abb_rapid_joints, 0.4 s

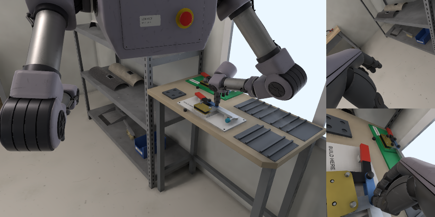R joints -41 25 117 -12 -50 57, 262 -412 53, 0 0 -100, 87 -50 0, 2, tips 15 38 124, 21 54 125, 5 57 125, -11 40 64, -27 37 58. L joints -59 14 139 -2 -44 16, 180 300 116, 0 0 -100, -100 0 0, 96, tips 15 12 123, 26 -105 124, 5 -106 125, -16 -106 122, -40 -102 103. Torso joints 629. Base. Camera -663 224 628, 81 -31 -49, -36 -93 0
T_ROB_R: MoveAbsJ [-41.0,25.3,117.1,-12.3,-49.6,57.3], vmax, fine, tool0;
T_ROB_R: g_MoveTo 2.3;
T_ROB_R: Set_thumb [15.2,38.2,123.9];
T_ROB_R: Set_index [21.0,54.1,124.8];
T_ROB_R: Set_middle [5.0,56.9,125.4];
T_ROB_R: Set_ring [-11.4,40.4,64.3];
T_ROB_R: Set_little [-27.0,37.5,58.0];
T_ROB_L: MoveAbsJ [-59.2,14.0,139.4,-2.3,-43.6,15.6], vmax, fine, tool0;
T_ROB_L: g_MoveTo 96.0;
T_ROB_L: Set_thumb [15.0,12.0,123.1];
T_ROB_L: Set_index [25.9,-105.4,124.4];
T_ROB_L: Set_middle [5.0,-106.2,125.3];
T_ROB_L: Set_ring [-16.1,-106.3,121.7];
T_ROB_L: Set_little [-39.7,-102.0,103.2];
Set_torso [628.8];
Set_base [0.0,0.0,0.0];

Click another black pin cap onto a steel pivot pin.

T_ROB_R: MoveAbsJ [-40.3,24.0,115.4,-12.7,-48.4,56.6], vmax, fine, tool0;
T_ROB_R: g_MoveTo 0.0;
T_ROB_R: Set_thumb [16.0,47.4,121.6];
T_ROB_R: Set_index [21.1,48.4,124.3];
T_ROB_R: Set_middle [5.0,50.9,123.7];
T_ROB_R: Set_ring [-11.3,40.5,63.3];
T_ROB_R: Set_little [-27.0,37.9,57.0];
T_ROB_L: MoveAbsJ [-59.5,14.5,139.5,-2.5,-43.4,16.2], vmax, fine, tool0;
Set_base [0.1,0.1,0.0];
